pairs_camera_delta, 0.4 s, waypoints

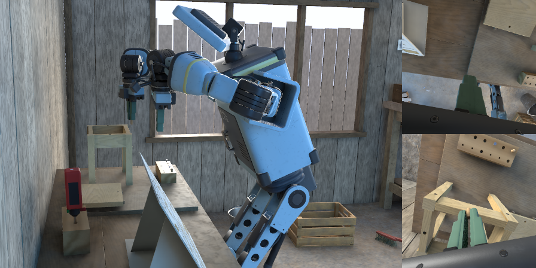R -274 -68 1942, -2 98 22, 68 17 -72, 6. L -128 -21 1535, -6 95 32, -22 -32 92, 0. Base. Camera 1405, 2 -98 -21

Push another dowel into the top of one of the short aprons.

R: position x=-91 y=-15 z=+42 rotation rx=+0.0 ry=+14.1 rz=+3.1 grip=-6 | L: position x=+0 y=+0 z=+0 grip=+1 | base forward=+0 left=+0 turn_left=+0.0
